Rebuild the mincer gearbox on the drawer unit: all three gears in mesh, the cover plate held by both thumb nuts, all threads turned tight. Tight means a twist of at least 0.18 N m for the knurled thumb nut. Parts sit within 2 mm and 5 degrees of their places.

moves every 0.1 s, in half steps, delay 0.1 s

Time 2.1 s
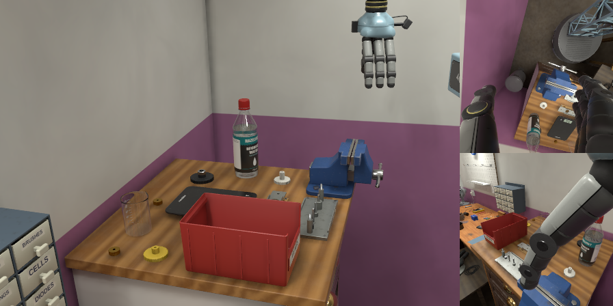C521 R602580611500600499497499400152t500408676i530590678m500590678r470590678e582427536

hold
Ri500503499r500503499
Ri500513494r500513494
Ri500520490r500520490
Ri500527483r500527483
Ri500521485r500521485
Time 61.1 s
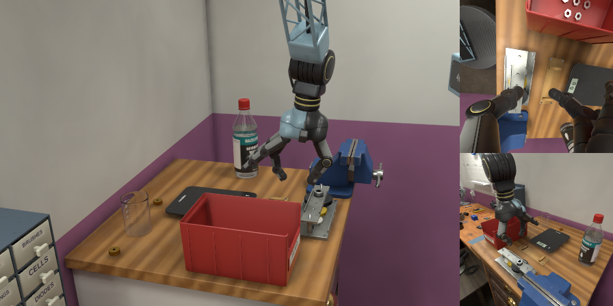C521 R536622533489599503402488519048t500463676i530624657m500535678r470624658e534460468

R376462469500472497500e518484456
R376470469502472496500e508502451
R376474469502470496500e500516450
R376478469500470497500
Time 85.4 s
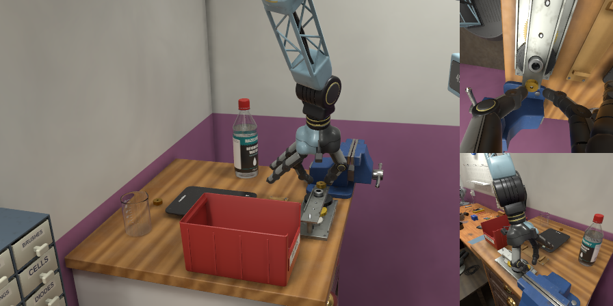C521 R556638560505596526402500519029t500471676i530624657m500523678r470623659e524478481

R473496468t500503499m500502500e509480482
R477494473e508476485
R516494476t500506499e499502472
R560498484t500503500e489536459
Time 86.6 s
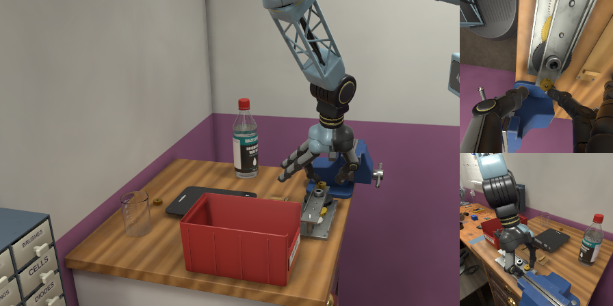C521 R563638561504596526402499519035t500472676i530624657m500531678r470623659e523483477

R449502502e511468517
R473498478m500499500e507480486
R486498462m500502500e505488475
R482500460e505486475
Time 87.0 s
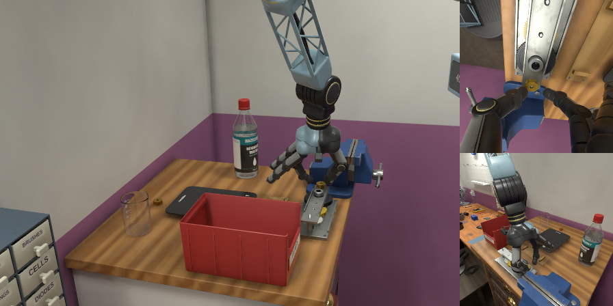C521 R556638560505596526402500519029t500471676i530624657m500523678r470623659e524479480

R473498465e509480482
R475494471498498501500t500504499e509482479
R506494476498484501500t500505499
R543498482500470500500t500503500
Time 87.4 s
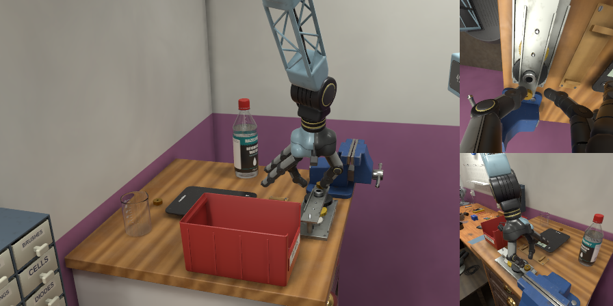C521 R551637553505597526402500517031t500471676i530624657m500525678r470623659e526475476

R544504499500462500500t500501500
R526508518500460500500
R511508528500460500500t500499500
R505504525500460500500e486570480
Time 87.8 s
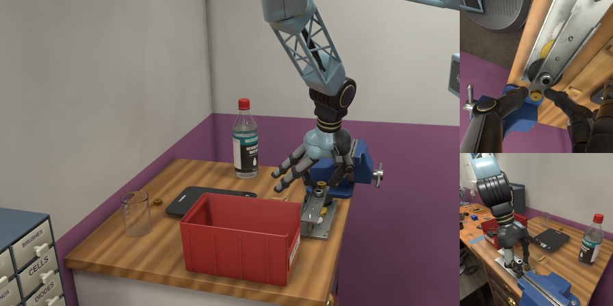C521 R559638554498597526400500491028t500473676i530624657m500524677r470623659e522489464

R503502516500460500500m500502501e489566481
R502502512500462500500e491554487
R501500507501476502500e496532493
hold
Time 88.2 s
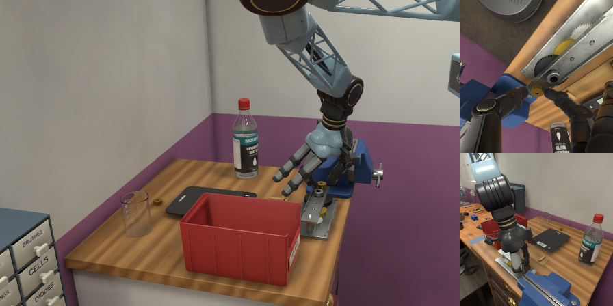C521 R559638557491597524407500464030t500472676i530624657m500525678r470623659e520501460

hold
hold
Rt500501500m500498500r500502498
Rt500505500m500495500
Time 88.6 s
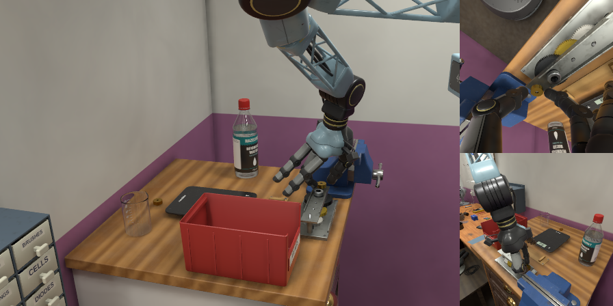C521 R559638557490596524407500463030t500472676i530624657m500526678r470623659e520503460

hold
Rt500505500m500495500
Rt500505500m500500499
Rt500505500m500500499
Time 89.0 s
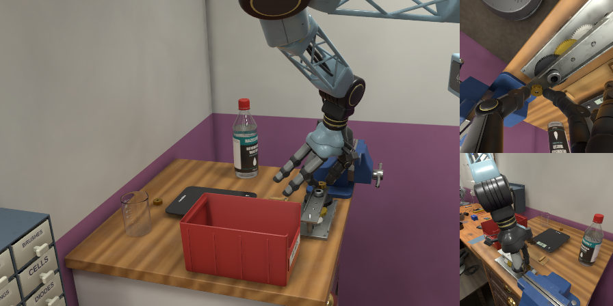C521 R559638557490596524407500463021t500477676i530624657m500522678r470622660e520503460

Rt500505500
Rt500503499m500494498
R500500500500502500500t500503499i500497503m500491498r500501499
R499500498500516500500t500503498i500495504r500499500
R499500498500530500500t500504498
R497500500500538500500r500501499
